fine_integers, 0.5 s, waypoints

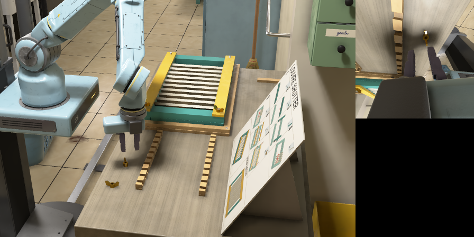R 448 -315 56, 0 0 -100, -92 -38 0, 25. Base. Camera 752 -1459 773, -14 87 -47, 99 16 0
44771,-31530,5632,-26085,17440,51,2468,0,0,0

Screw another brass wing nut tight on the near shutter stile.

43457,-32962,4178,-26057,17629,20,2520,-1,9,1
